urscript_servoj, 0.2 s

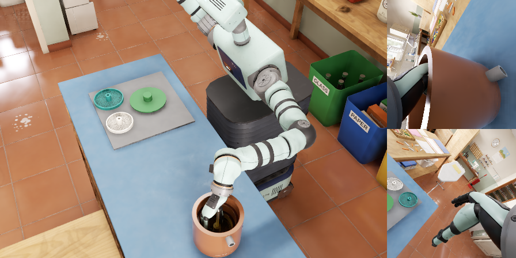R joints 158 71 -75 64 154 -146 87, 502 -277 419, 0 0 -100, 100 0 0, 81, tips 13 -10 103, 18 89 104, 3 90 105. L joints 76 99 -49 78 97 -83 40, 581 602 53, -14 29 -95, -95 -30 5, 27, tips 13 -19 104, 17 -59 105, 3 -59 105. Torso joints 106. Base. Camera 922 1114 1126, -32 -61 -73, -88 47 -1
servoj([2.7507, 1.2411, -1.3058, 1.1187, 2.6894, -2.5550, 1.5223]) # right
rq_move(0) # right
set_thumb([0.013, -0.010, 0.103]) # right
set_index([0.018, 0.089, 0.104]) # right
set_middle([0.003, 0.090, 0.105]) # right
servoj([1.3233, 1.7237, -0.8521, 1.3700, 1.6879, -1.4538, 0.7067]) # left
rq_move(168) # left
set_thumb([0.013, -0.019, 0.104]) # left
set_index([0.017, -0.059, 0.105]) # left
set_middle([0.003, -0.059, 0.105]) # left
set_torso([0.106])
set_base([0.000, 0.000, 0.0000])

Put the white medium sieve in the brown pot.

servoj([1.3527, 1.7211, -0.8390, 1.3567, 1.7054, -1.5009, 0.7030]) # left
set_index([0.017, -0.058, 0.105]) # left
set_middle([0.003, -0.060, 0.105]) # left
set_base([0.000, 0.000, 0.0001])
